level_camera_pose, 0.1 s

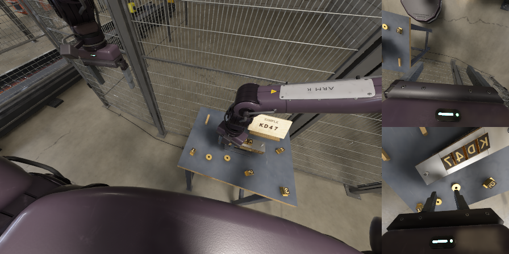R 161 530 267, 0 100 0, 77 0 -64, 44. L -270 286 394, 0 100 0, -98 0 19, 110. Base. Camera 623, 0 82 57, 100 0 0
R540632317500600500577500436044 L433572349500600500402500519110 B500500500

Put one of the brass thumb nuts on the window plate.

R532635313500600499596500474044
